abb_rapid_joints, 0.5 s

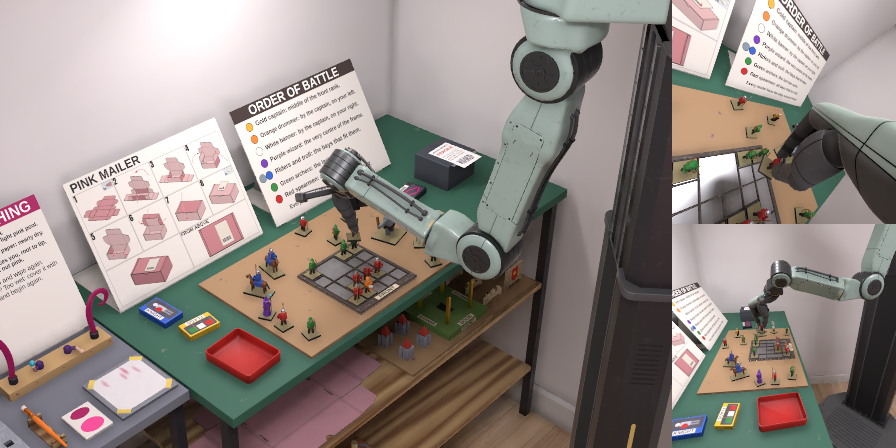R joints 31 7 98 -39 -86 46, 432 -364 128, -19 -10 -98, 10 -99 8, 0, tips 20 43 149, 22 70 151, 8 54 76, -13 52 67. Torso joints 779. Base. Camera 287 1518 1370, 8 -83 -55, -100 -9 -1
MoveAbsJ [31.0,7.0,97.8,-39.2,-85.7,45.9], vmax, fine, tool0;
g_MoveTo 0.3;
Set_thumb [19.5,42.5,148.7];
Set_index [21.8,69.8,150.8];
Set_middle [8.0,54.0,75.8];
Set_ring [-13.4,52.2,67.1];
Set_torso [779.4];
Set_base [0.0,0.0,0.0];

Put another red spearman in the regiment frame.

MoveAbsJ [29.8,16.8,80.3,-42.9,-107.0,80.3], vmax, fine, tool0;
g_MoveTo 0.0;
Set_thumb [20.3,53.1,145.7];
Set_index [23.4,58.9,147.4];
Set_middle [8.0,54.1,76.2];
Set_ring [-13.3,52.3,67.1];
Set_base [-0.1,0.0,0.0];
